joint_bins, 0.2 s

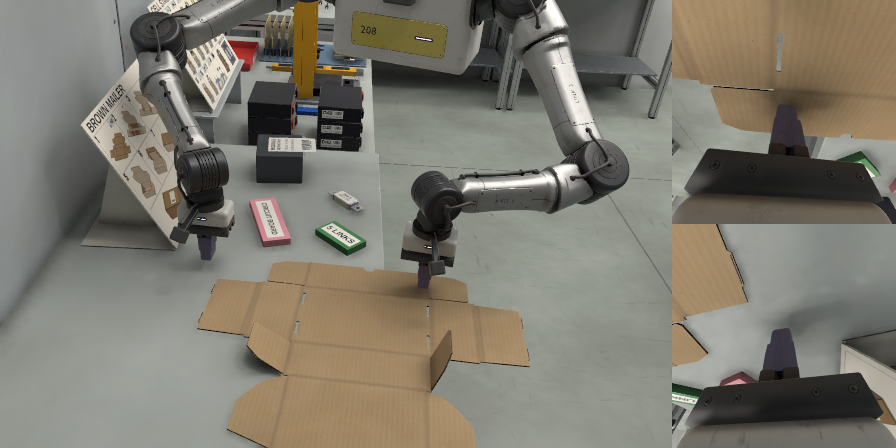R joints 71 35 -101 83 75 -66 38, 548 -209 34, 1 0 -100, 26 -96 0, 0. L joints 35 38 -58 104 49 -92 63, 450 197 32, 1 0 -100, 17 -98 0, 0. Torso joints 378. Base. Camera 1438 373 762, -80 -29 -53, -37 93 5

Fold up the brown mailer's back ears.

131 115 129 113 120 140 129 1 121 143 134 135 133 134 126 1 128 128 128 128
